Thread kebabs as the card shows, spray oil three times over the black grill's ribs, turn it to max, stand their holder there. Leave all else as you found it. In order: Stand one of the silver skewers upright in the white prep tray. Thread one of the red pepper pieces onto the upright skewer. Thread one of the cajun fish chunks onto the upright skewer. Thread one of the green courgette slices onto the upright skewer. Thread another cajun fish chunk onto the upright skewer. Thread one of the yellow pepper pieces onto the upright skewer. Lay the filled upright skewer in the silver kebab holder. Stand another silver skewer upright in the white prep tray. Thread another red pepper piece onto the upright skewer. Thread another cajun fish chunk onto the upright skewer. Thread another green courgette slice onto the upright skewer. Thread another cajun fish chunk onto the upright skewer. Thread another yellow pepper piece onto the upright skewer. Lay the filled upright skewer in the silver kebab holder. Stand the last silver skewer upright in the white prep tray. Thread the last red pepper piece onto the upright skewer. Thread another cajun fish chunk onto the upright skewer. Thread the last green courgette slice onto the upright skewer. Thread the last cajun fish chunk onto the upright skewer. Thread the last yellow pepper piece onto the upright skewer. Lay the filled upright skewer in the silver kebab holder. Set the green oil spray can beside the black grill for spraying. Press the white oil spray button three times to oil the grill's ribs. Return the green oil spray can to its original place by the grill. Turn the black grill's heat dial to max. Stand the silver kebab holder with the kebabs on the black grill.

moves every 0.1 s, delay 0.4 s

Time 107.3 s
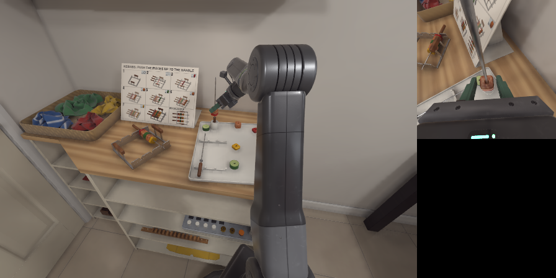C538 R507607441442574534551500586044e534528335 E540539

R512511449500494500500
R510512447500494499500
R509512447500493500500
R509513447499493500500
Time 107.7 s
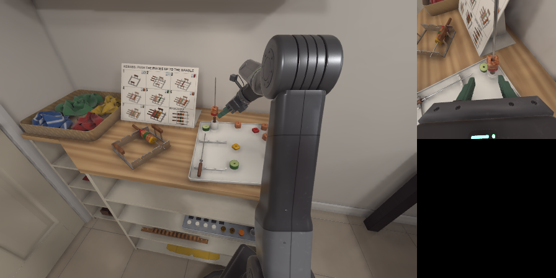C538 R517607429441574532548500588053e538523328 E540539

R510513447499493500500
R510512448500493500500
R509512450500494500500
R507511457499495499500
